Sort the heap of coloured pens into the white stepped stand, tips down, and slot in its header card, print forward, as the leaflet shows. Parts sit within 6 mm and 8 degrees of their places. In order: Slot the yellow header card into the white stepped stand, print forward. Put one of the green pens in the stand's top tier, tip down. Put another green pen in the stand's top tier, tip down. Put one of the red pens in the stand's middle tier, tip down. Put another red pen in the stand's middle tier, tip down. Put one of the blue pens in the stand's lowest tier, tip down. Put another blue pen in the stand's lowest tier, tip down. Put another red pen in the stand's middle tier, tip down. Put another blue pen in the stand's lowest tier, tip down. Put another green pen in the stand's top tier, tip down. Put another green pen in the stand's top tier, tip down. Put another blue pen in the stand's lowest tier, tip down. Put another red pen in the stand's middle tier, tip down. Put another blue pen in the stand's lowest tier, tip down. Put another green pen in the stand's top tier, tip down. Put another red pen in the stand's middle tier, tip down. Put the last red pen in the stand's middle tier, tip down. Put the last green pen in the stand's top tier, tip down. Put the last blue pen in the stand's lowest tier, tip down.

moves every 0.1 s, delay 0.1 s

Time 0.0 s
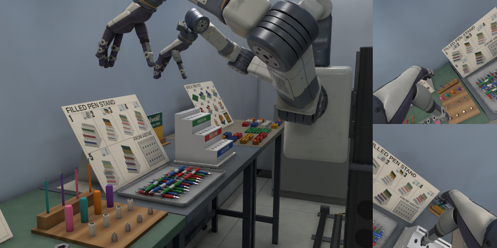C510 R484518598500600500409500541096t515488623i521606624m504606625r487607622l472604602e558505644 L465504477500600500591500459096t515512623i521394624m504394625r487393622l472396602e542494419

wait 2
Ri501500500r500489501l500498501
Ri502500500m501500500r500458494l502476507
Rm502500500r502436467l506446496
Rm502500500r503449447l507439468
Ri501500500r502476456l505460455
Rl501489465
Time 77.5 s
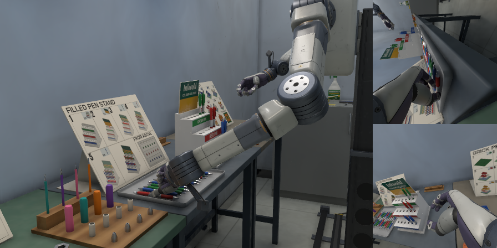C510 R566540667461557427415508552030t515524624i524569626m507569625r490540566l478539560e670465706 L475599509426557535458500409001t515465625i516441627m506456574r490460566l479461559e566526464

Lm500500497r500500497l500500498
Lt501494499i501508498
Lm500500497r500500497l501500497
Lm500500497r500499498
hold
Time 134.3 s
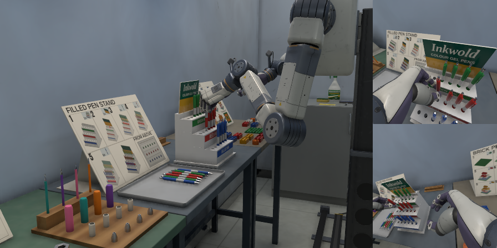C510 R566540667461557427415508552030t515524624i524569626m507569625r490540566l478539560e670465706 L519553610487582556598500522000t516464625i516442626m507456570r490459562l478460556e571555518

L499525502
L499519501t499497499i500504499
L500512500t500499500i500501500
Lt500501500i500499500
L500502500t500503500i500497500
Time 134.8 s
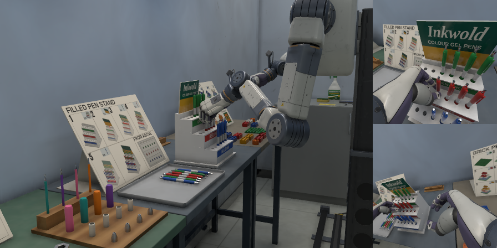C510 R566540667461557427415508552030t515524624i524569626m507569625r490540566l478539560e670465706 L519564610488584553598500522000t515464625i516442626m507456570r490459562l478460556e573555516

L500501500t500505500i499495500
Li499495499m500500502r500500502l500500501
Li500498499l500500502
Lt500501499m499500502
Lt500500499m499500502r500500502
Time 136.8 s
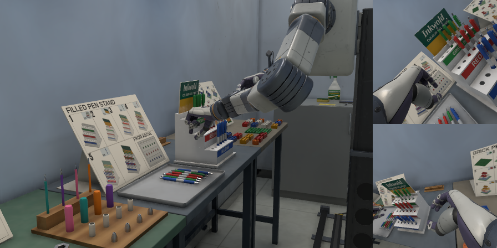C510 R566540667461557427415508552030t515524624i524569626m507569625r490540566l478539560e670465706 L505569571458586529553549430007t515469624i516437625m506456574r490460566l478461560e555518463

L487523470482528525500
L488523473483526524500
L489522474483525523500
L490522474483524521500
L488524469483524522500
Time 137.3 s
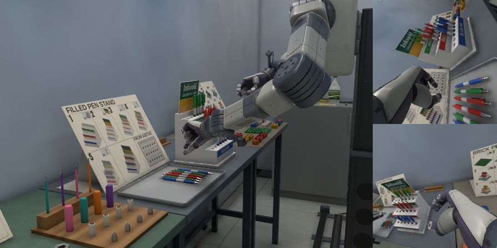C510 R566540667461557427415508552030t515524624i524569626m507569625r490540566l478539560e670465706 L498579557438573529496534406007t515469624i516437625m506456574r490460566l478461560e563515457

L488525468484524522500
L489524470486521519500
L489520476488517515500
L491516482492512510500
L495510489495507506500
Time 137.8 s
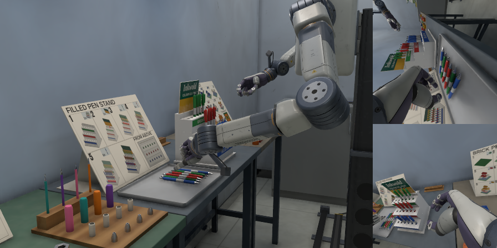C510 R566540667461557427415508552030t515524624i524569626m507569625r490540566l478539560e670465706 L492590543428559537457504410007t515469624i516437625m506456574r490460566l478461560e578529463

L498505495
hold
hold
hold
L500507500500499500500
L500514500500498500500
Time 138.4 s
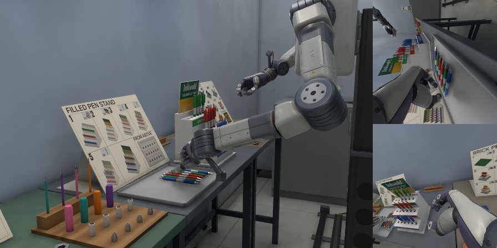C510 R566540667461557427415508552030t515524624i524569626m507569625r490540566l478539560e670465706 L492592541427557538454500411007t515469624i516437625m506456574r490460566l478461560e577530464

L500517500
L500515500
L499511497
L498508495t500496500i500504500
L497506495
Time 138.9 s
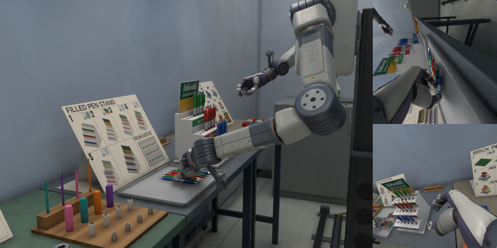C510 R566540667461557427415508552030t515524624i524569626m507569625r490540566l478539560e670465706 L491598541427557537455500411007t515469624i516437625m506456574r490460566l478461560e578534468

L498505496t500496500i500504500
Lt500496500i500504500
Li501505500
Lt500496500i501506500
Lt500498499i500504498m500500499
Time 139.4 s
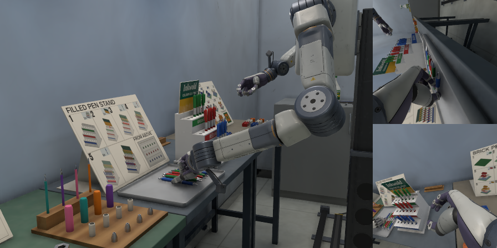C510 R566540667461557427415508552030t515524624i524569626m507569625r490540566l478539560e670465706 L491600540427557537455500411001t515464624i516441626m506456574r490460566l478461560e578534469

L499502499t501496499i501505498m500500497r500500498l501500498
Lt501494499i501508498r500500497
Lt501494499m500500497l501500497
Li501507498m500500497r500500497
L500501500
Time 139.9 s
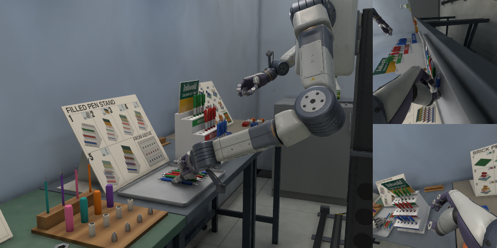C510 R566540667461557427415508552030t515524624i524569626m507569625r490540566l478539560e670465706 L491600540427557537455500411000t515464625i516442626m506456571r490460563l479461558e578534469

L501498498500499499500m500500498r500499498l500499498
L504494495500497499500
L510491489499494497500
L518490482498490495500
L524493476498486493500
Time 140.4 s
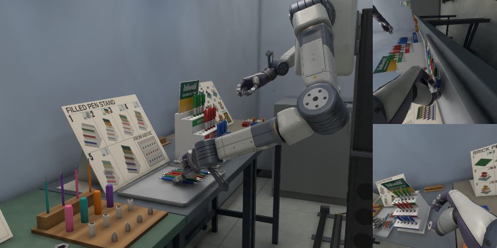C510 R566540667461557427415508552030t515524624i524569626m507569625r490540566l478539560e670465706 L492598537426559534459500409000t515464625i516442626m506456569r490459561l478460555e580532466

L526497474497485492500e519473476
L520501479496487488500t500497499i500503499
L512502487495492483500t499500500i500499500
L503502495495496477500t500502500i500498500
L497501499494499471500t500504500i499496500
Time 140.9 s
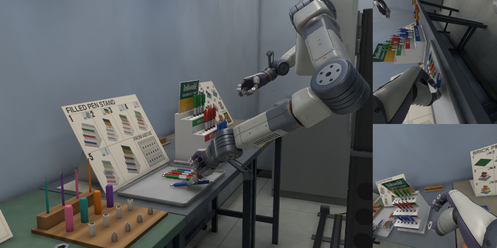C510 R566540667461557427415508552030t515524624i524569626m507569625r490540566l478539560e670465706 L503597527433573515478500402000t515464625i516442626m506456569r490459561l478460555e580517454

L493499499493499466500t500506500i499495500m500500501r500500501l500500501
L492498498492499463500t500504500m500501503r500500502l500501502
L492498499492499462500t500501500i500499500m500501504l501502503
L493500501492500462500r500500502l501501503
L492501502493500462500m500500502r500500502
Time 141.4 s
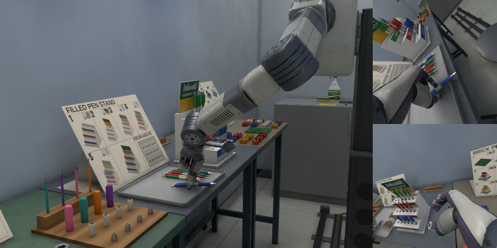C510 R566540667461557427415508551030t515524624i524569626m507569625r490540566l478539560e670465706 L502598526482598504480500402008t515470625i515437626m506457572r490459562l478461557e554507456

L491501503493500462500r500500502
L492501503493500464500m500500501r500500502l500500501
L494502503493500468500
L496502503495500474500t500493500i500507500r500501501
L498501502496501482500
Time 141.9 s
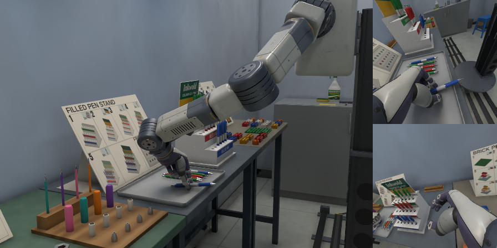C510 R566540667461557427415508552030t515524624i524569626m507569625r490540566l478539560e670465706 L500598526541591492480500402006t515469625i515437626m506457574r490459565l479461559e538520477

L499501501498501490500t500493499i501507499
Lt501497499
L500501501500500499500t501494498i501507498m500500499r500500499l500500499
Lm500500497r500500497l500500498
Ll501500497
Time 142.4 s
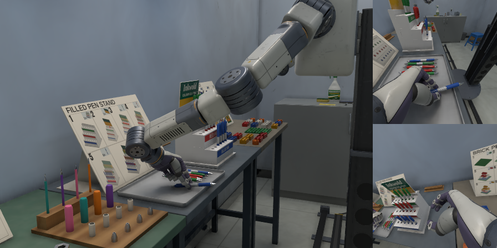C510 R566540667461557427415508552030t515524624i524569626m507569625r490540566l478539560e670465706 L500598526556582489480500402000t515464625i516442626m506457574r490460566l479461559e532523487

Lm500500497r500500497
hold
L500499499m500499498r500499498l500499499
L500495500t500495498i501505498
L501489502501501502500t500496499r500499500
L503480508505503506500i501504499m500500501
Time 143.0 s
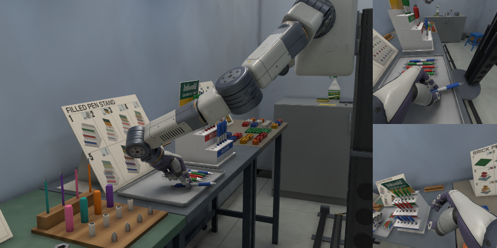C510 R566540667461557427415508552030t515524624i524569626m507569625r490540566l478539560e670465706 L500598526556582489480500402000t515464625i516443626m506456569r490459561l479460556e533523486

L506472514509505510500t500496499r500500501l500500501
L509464523514508517500i500503499m500501502r500500501
L513461529518511522500r500500501e520486467
L516459535522514527500t501497499r500500501l500501501
L516461537524515528500m500500501
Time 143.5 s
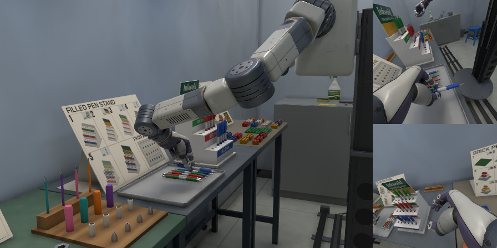C510 R566540667461557427415508551030t515524624i524569626m507569625r490540566l478539560e670465706 L503584535536593499468511406000t515465625i516442626m506457571r490459562l478460556e539517473

L517463539524515529500r500500501
L518466541525515529500
L521471544525516529500
L523477548525516529500
L527484553525516529500
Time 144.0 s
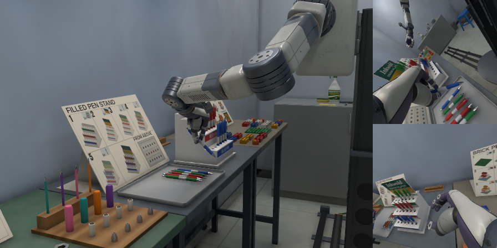C510 R566540667461557427415508552030t515524624i524569626m507569625r490540566l478539560e670465706 L510567556493594534437522426000t515465625i516442626m506457572r490459564l478461557e547512463

L529490557524517528500
L530494559523516527500e515538521
L527497558522515526500
L522501550519512522500
L516504541514510517500
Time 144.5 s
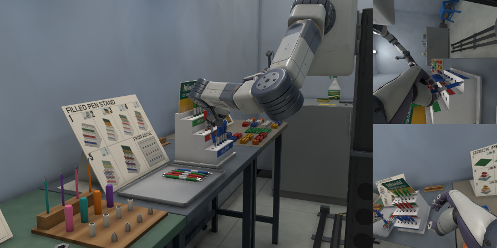C510 R566540667461557427415508552030t515524624i524569626m507569625r490540566l478539560e670465706 L523561584469563571412510454000t515465625i516442626m506457572r490459564l478461557e553526470

L509505528509506510500
L504504517505503505500
L501503508
hold
hold
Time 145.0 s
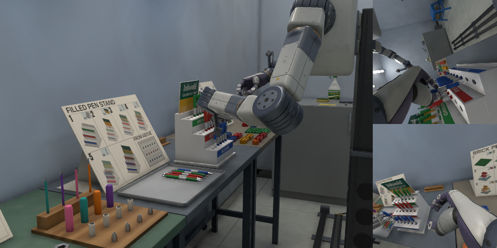C510 R566540667461557427415508552030t515524624i524569626m507569625r490540566l478539560e670465706 L527562598468546583407500463000t515465625i516442626m506457572r490459564l478461557e556535479

hold
L500503500501499498500
L500506500502498497500
L500509500502499497500
L500509500
L500512500
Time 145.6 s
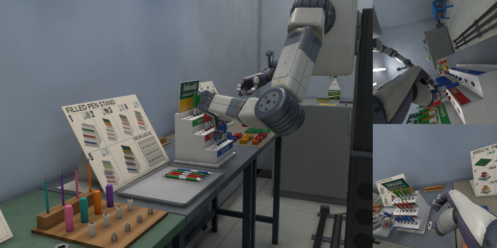C510 R566540667461557427415508552030t515524624i524569626m507569625r490540566l478539560e670465706 L527564598468545583408504462000t515465625i516442626m506457572r490459564l478461557e557536479

L501515500
L500521501498500499500
L500524502497500498500
L499522502497500499500
L499518501t500498499i501502499
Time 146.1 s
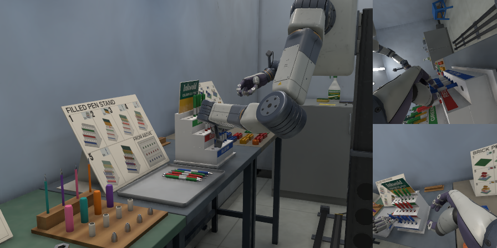C510 R566540667461557427415508552030t515524624i524569626m507569625r490540566l478539560e670465706 L527572598469547582407504462000t515465625i516442626m506457572r490459564l478461557e559539482

L500512500t500499500i500501500
Lt500501500i500499500
L500502499t500503500i499497500
Lt500505500i499495500
hold
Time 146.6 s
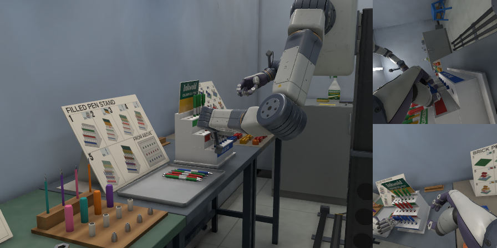C510 R566540667461557427415508552030t515524624i524569626m507569625r490540566l478539560e670465706 L527577599469548582408504462002t515466625i516441626m506457572r490459564l478461557e559540483

Lt500502500m500500501r500500501l500500501
Li500499500m500500502r500500502l500500502
L501498498t500499500
L502495494500499500500i500501500l501500501
L501493484499497499500
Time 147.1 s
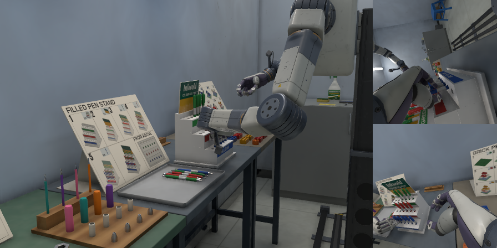C510 R566540667461557427415508552030t515524624i524569626m507569625r490540566l478539560e670465706 L527577598469548582408504462008t515470625i515437626m507457574r490459565l478461559e559540483

L497492473498493497500
L488496460497487496500
L477503451496480495500e520479466
L468510446496475496500
L460517445496472498500
